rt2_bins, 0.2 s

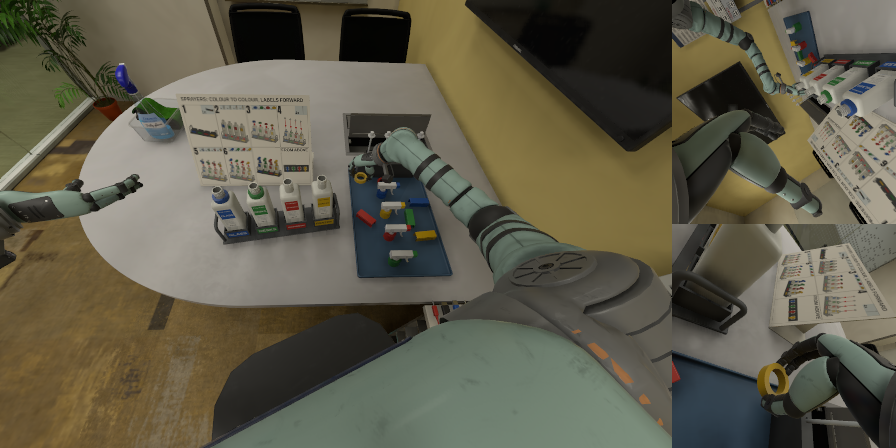R 560 -343 108, 12 -14 -98, 77 64 0, 35, tips 12 16 104, 20 64 105, 6 63 105. L 516 224 342, 87 -35 -34, 37 93 0, 81, tips 13 10 103, 18 -89 104, 3 -90 105. Base. Head -24 53. Camera 102 -30 650, 49 -24 -84, -40 -92 3

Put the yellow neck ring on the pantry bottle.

0 112 153 160 128 128 128 191 128 128 128 128 128 128 128 128 128 128 128 128 128 128 128 0 128 128 128 128 128 128 128 128 128 128 128 128 128 128
